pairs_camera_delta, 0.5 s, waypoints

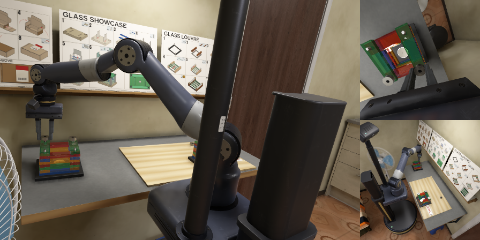R -489 59 883, -14 96 26, -92 -3 -40, 26. Base. Camera 463, 14 -96 -26

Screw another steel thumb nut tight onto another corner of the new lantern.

position x=+1 y=+0 z=+1 rotation rx=-8.8 ry=+58.3 rz=+15.7 grip=-8 | base forward=+0 left=+0 turn_left=+0.0
